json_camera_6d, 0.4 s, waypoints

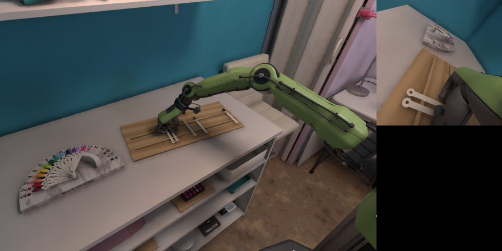R -92 35 966, -7 77 63, -96 12 -25, 6, tips 18 31 106, 18 62 108, 7 43 74, -10 40 66. Base. Camera 659, 4 -77 -64
{"arm": {"position": [-0.092, 0.035, 0.966], "rotation": [0.271, 0.623, -0.734, -0.960, 0.122, -0.251], "gripper": 0.006, "thumb": [0.018, 0.031, 0.106], "index": [0.018, 0.062, 0.108], "middle": [0.007, 0.043, 0.074], "ring": [-0.010, 0.040, 0.066]}, "base": [0.000, 0.000, 0.000]}

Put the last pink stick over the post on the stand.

{"arm": {"position": [-0.090, 0.037, 0.969], "rotation": [0.265, 0.624, -0.735, -0.962, 0.118, -0.247], "gripper": 0.012, "thumb": [0.017, 0.026, 0.107], "index": [0.018, 0.066, 0.108], "middle": [0.007, 0.043, 0.074], "ring": [-0.010, 0.040, 0.065]}, "base": [0.000, 0.000, 0.000]}
